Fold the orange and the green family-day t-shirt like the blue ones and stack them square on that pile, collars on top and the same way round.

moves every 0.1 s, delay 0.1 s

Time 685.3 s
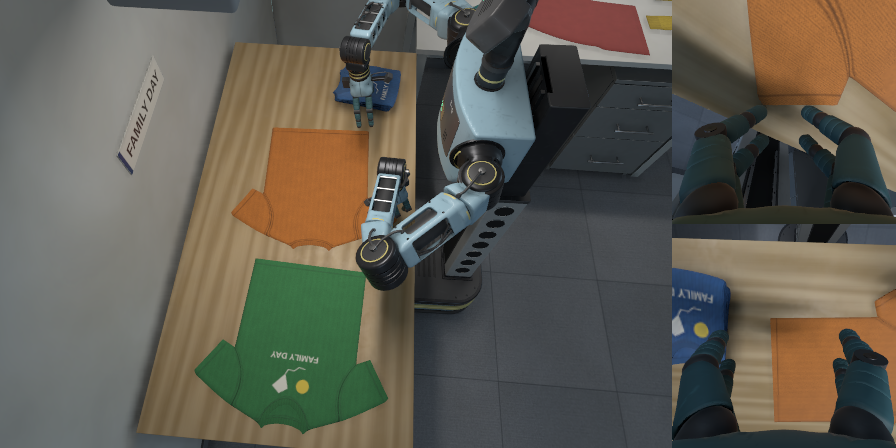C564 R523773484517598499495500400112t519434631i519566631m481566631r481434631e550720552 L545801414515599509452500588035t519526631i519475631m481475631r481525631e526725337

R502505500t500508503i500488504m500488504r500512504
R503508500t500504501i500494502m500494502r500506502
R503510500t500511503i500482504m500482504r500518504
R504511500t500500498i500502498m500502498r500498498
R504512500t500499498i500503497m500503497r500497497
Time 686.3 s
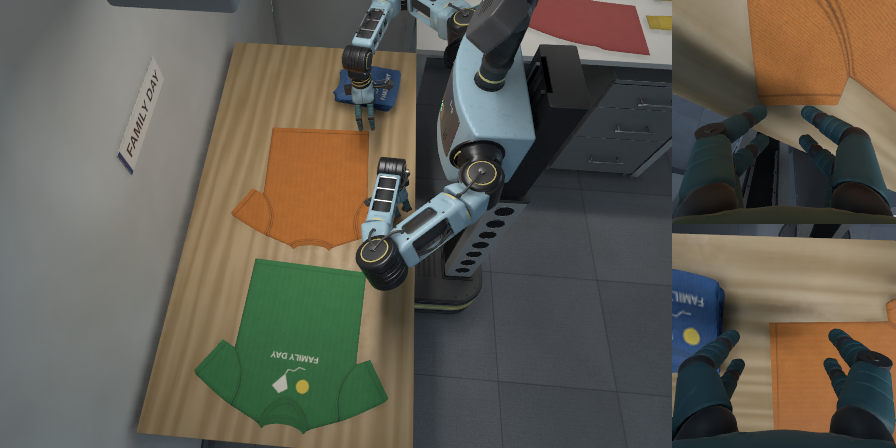C564 R525781484518598499495500400091t519446632i519553632m481553632r481447632e551723552 L545801414515599509452500588035t519526631i519475631m481475631r481525631e526725337

R505516500t500507499i500495499m500495499r500505499
R505517500t500501499i500498499m500499499r500502499
R505517500t500511500i500482499m500482499r500518499
R505517500t500504499i500497499m500497499r500503499
R505516501t500509499i500497499m500497499r500503499
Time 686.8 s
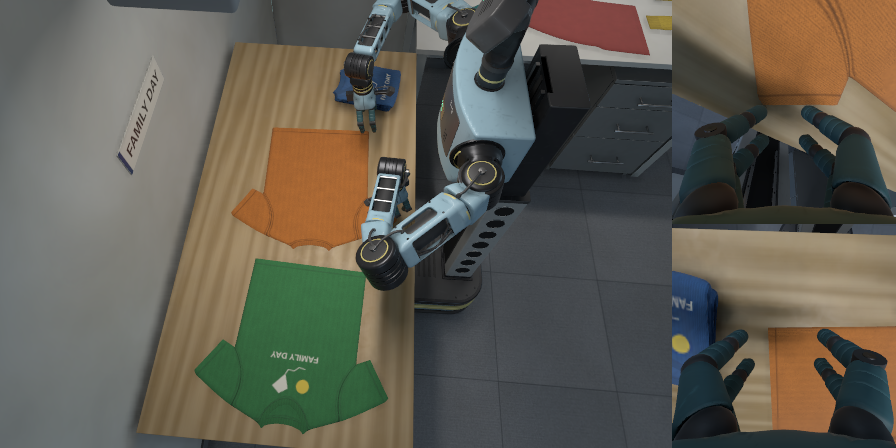C564 R527788484518598499495500400065t519457632i519539632m481539632r481461632e552726553 L545801414515599509452500588035t519526631i519475631m481475631r481525631e526725337

R504516500i500499499m500499499r500501499
R504516500t500505500i500489499m500489499r500511499
R504516500t500513499i500475496m500475496r500525496
R504515500t500505500i500495500m500495500r500505500
R505514500t500504501i500500501m500499501r500500501e499502498
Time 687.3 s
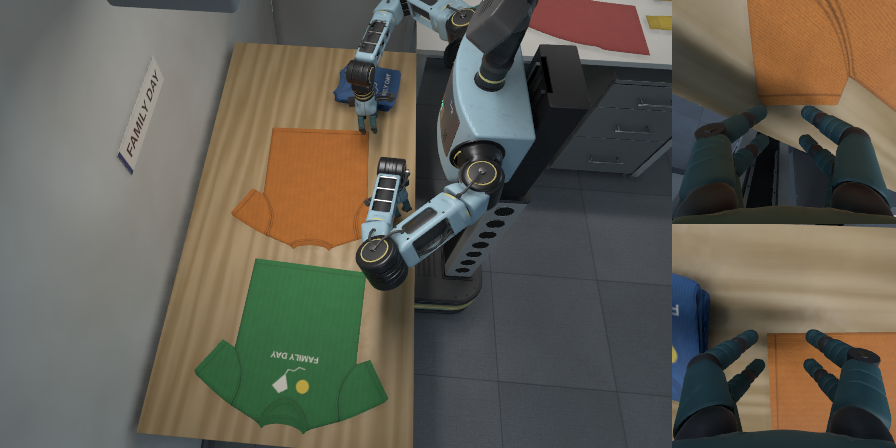C564 R528794485518598499495500400041t519469630i519526630m481526630r481474630e552728552 L545801414515599509452500588035t519526631i519475631m481475631r481525631e526725337

R505513500t500504500i500497500m500497500r500503500
R504512500t500503501i500500501m500500501r500500501
R504511500t500506499i500490498m500490498r500510498
R503510500501501500500t500502500i500500501m500500501r500500501
R503509500t500507498i500490498m500490498r500510498
